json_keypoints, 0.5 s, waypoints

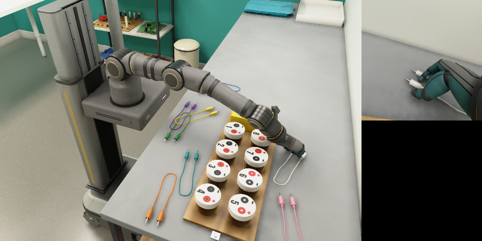R 749 -40 12, 14 43 -89, 95 -30 1, 12, tips 14 22 104, 13 56 105, 5 37 62. Base. Camera 659 -838 730, -30 71 -63, 92 38 -1
{"arm": {"points": [732.1, -91.9, 118.3, 734.1, -34.9, 11.5, 764.8, -44.7, 11.7], "thumb": [13.9, 21.8, 104.0], "index": [13.0, 56.5, 105.0], "middle": [5.3, 36.7, 62.3]}, "base": [0.0, 0.0, 0.000]}

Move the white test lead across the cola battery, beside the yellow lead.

{"arm": {"points": [732.4, -89.6, 115.4, 739.2, -34.4, 8.6, 758.3, -40.5, 8.5], "thumb": [13.3, 33.8, 101.4], "index": [14.3, 44.3, 102.2], "middle": [5.3, 36.8, 56.9]}, "base": [0.0, 0.1, 0.000]}
